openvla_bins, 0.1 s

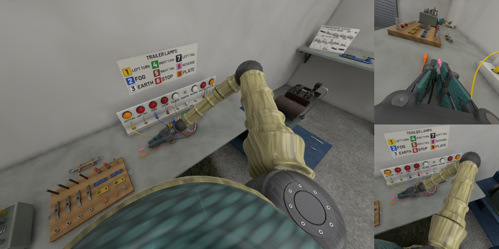R -232 131 835, -83 55 -4, -47 -67 58, 11. Base. Head -26 49. Camera 746, 0 -66 -75

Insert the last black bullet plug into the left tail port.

128 126 126 128 128 128 1 128 128 128 128 128
